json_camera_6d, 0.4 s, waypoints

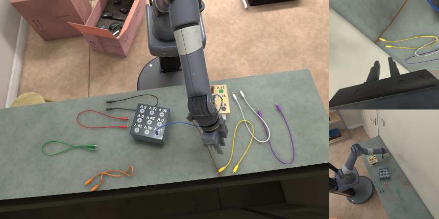R 207 138 783, 43 69 58, 37 -72 58, 26. Base. Camera 968, -8 -36 -93
{"arm": {"position": [0.207, 0.138, 0.783], "rotation": [-0.824, 0.030, 0.566, 0.374, -0.723, 0.581], "gripper": 0.026}, "base": [0.000, 0.000, 0.000]}

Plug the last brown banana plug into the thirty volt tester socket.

{"arm": {"position": [0.206, 0.214, 0.825], "rotation": [-0.520, -0.057, 0.852, 0.652, -0.670, 0.354], "gripper": 0.026}, "base": [0.000, 0.000, 0.001]}
